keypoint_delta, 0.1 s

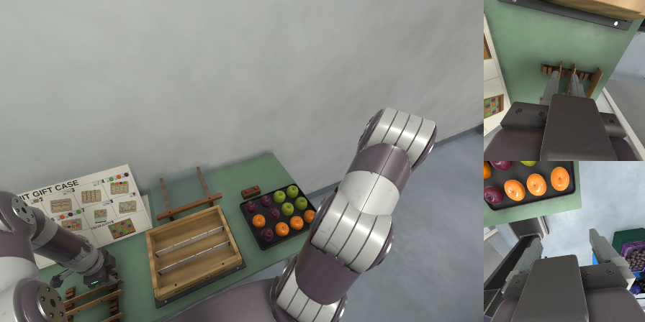R 338 680 391, 0 100 0, 92 0 40, 94. L -434 788 221, 1 100 0, 40 0 -92, 24. Base. Camera 889, 0 72 69, 100 0 0

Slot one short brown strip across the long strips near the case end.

R500500500500500500500500500 L446503481498499498498499498 B500500500
